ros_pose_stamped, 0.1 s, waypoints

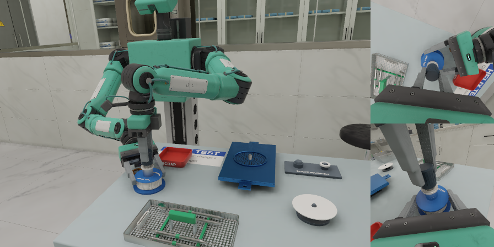R 746 217 31, 66 65 -37, 70 -71 1, 77. L 748 222 101, 0 -1 -100, -99 -17 0, 32. Base. Camera 1339 556 419, -89 -32 -33, -33 94 -5
right_pose: {position: {x: 0.7460, y: 0.2172, z: 0.0309}, orientation: {x: -0.765, y: -0.316, z: -0.520, w: 0.209}}
right_gripper: {position: 0.0768}
left_pose: {position: {x: 0.7484, y: 0.2223, z: 0.1012}, orientation: {x: 0.764, y: -0.645, z: 0.003, w: 0.002}}
left_gripper: {position: 0.0322}
base: {forward: 0.0000, left: 0.0000, turn_left: 0.000}

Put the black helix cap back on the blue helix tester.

right_pose: {position: {x: 0.7462, y: 0.2169, z: 0.0306}, orientation: {x: -0.768, y: -0.318, z: -0.516, w: 0.205}}
right_gripper: {position: 0.0668}
left_pose: {position: {x: 0.7488, y: 0.2229, z: 0.0975}, orientation: {x: 0.765, y: -0.644, z: 0.001, w: 0.000}}
left_gripper: {position: 0.0276}
base: {forward: 0.0000, left: -0.0003, turn_left: 0.000}
